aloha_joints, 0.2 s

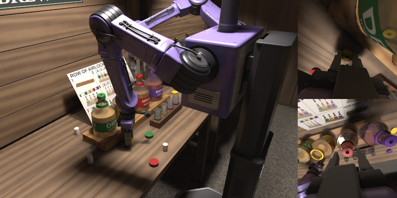R joints 122 21 55 94 -36 -81 85, 505 -73 258, 0 0 -100, -7 -100 0, 56. L joints 120 9 15 121 -83 -20 124, 366 186 33, 0 0 -100, 51 -86 0, 35. Torso joints 746. Base. Camera -190 795 671, 52 -72 -46, -81 -58 -1
[2.093, 0.161, 0.257, 2.104, -1.453, -0.349, 2.159, 0.38, 2.131, 0.371, 0.956, 1.648, -0.636, -1.410, 1.476, 0.60, 0.746, 0.000, 0.000, 0.000]

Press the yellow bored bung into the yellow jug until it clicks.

[2.093, 0.159, 0.256, 2.104, -1.457, -0.347, 2.163, 0.27, 2.131, 0.370, 0.956, 1.648, -0.636, -1.410, 1.476, 0.60, 0.746, 0.000, 0.000, 0.000]
